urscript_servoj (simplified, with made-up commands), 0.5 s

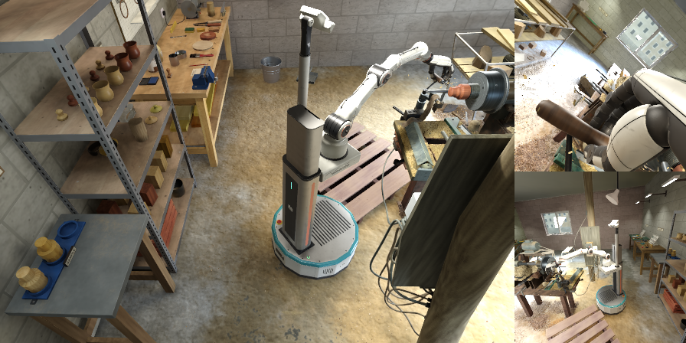R joints -9 55 42 -61 53 41, 967 25 271, 25 -22 -94, 86 -39 32, 26, tips 21 38 176, 30 86 178, 5 85 178, -17 81 172, -39 83 155. Torso joints 574. Base. Camera -965 -942 1387, 33 61 -72, 85 -53 -5
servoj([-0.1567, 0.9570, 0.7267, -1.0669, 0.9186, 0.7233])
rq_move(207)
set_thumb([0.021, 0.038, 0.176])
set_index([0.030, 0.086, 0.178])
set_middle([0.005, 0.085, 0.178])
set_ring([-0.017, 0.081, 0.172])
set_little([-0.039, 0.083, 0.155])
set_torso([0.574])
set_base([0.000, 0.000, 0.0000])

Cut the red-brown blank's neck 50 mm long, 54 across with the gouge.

servoj([-0.1522, 0.9516, 0.7351, -1.0656, 0.9160, 0.7177])
rq_move(235)
set_thumb([0.016, 0.065, 0.168])
set_index([0.029, 0.071, 0.173])
set_middle([0.007, 0.074, 0.173])
set_ring([-0.017, 0.080, 0.172])
set_base([0.000, 0.000, -0.0002])
